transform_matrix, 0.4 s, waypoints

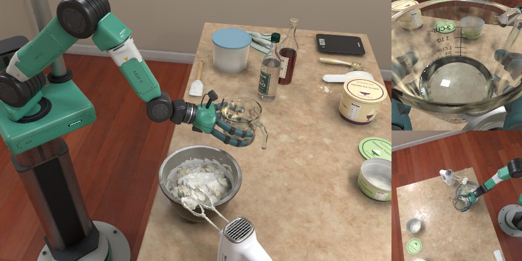R 562 465 223, 50 79 -35, 85 -52 4, 96, tips 18 -57 148, 18 56 148, -18 53 149, -18 -52 149. Camera 1159 -144 974, -59 44 -67, 59 80 0
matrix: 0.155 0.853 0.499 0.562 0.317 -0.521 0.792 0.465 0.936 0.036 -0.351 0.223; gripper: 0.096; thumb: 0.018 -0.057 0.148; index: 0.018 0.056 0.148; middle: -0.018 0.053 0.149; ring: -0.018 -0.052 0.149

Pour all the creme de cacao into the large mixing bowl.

matrix: -0.081 0.763 0.641 0.612 0.326 -0.587 0.740 0.394 0.942 0.269 -0.202 0.255; gripper: 0.081; thumb: 0.018 -0.031 0.148; index: 0.018 0.012 0.144; middle: -0.018 0.012 0.144; ring: -0.018 -0.013 0.144
